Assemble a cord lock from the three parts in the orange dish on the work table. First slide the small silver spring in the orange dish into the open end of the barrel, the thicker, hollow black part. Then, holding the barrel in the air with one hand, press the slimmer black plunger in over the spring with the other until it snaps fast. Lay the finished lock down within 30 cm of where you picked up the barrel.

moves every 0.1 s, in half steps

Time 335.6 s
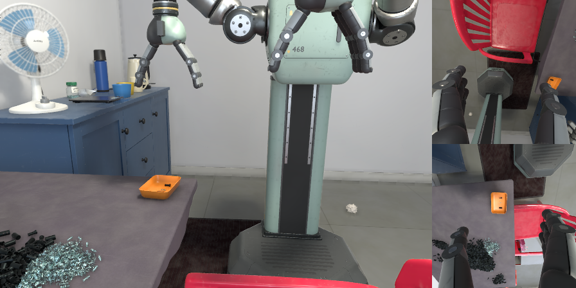C515 R470513444501600500600499491126t500425645i523574647m500574647r477574647e448422512 L544502389500600500400500509126t500576645i523426647m500426647r477426647e597429445

R499502503 L499502503
Ri500503499r500503499
Ri500511495r500511495
Ri500517491r500517491
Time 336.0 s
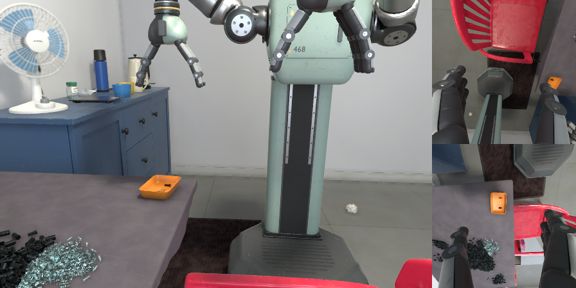C515 R470513444501600500600499491126t500425645i523580644m500574647r477580644e449422512 L544502389500600500400500509126t500576645i523426647m500426647r477426647e597429445

Ri500521487r500521487
Ri500517489r500517489
Ri500512492r500512492
Ri500508494r500508494
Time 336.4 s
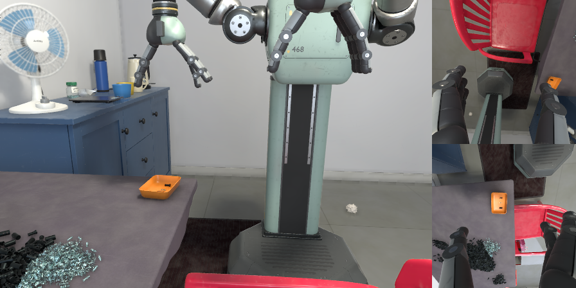C515 R469513444501600500600499491126t500424645i523600632m500574647r477600632e448422512 L543502389500600500400500509126t500576645i523426647m500426647r477426647e597429445

hold
hold
R501504502500496500500t500504500m500496500
R501510502500492500500t500507500m500493500
R500518504500484500500t500510500m500490500
